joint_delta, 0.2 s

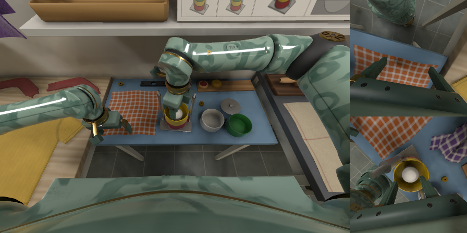R joints 96 16 -92 110 -129 107 -6, 403 -8 125, 1 1 -100, 92 -40 0, 58. L joints 66 64 -78 135 100 -106 106, 345 249 46, -1 0 -100, -5 100 0, 110. Torso joints 269. Base. Camera 160 -1 506, 48 0 -88, -1 -100 0

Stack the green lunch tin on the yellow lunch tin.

R497493503556492513555500 B500500500
